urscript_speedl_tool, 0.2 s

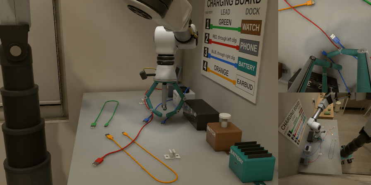R 87 361 907, -1 99 -10, 14 10 99, 42, tips 0 53 154, 13 8 168, -13 7 168. Base. Camera 362, 0 27 96, 100 0 0

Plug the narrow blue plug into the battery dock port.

speedl(in_tool([-0.001, 0.003, 0.049, 0.00, 0.00, 0.00]), a=5)
rq_move(194)
set_thumb([0.000, 0.000, 0.000])
set_index([0.000, 0.000, 0.000])
set_middle([0.000, 0.000, 0.000])
set_base([0.000, 0.000, 0.00])
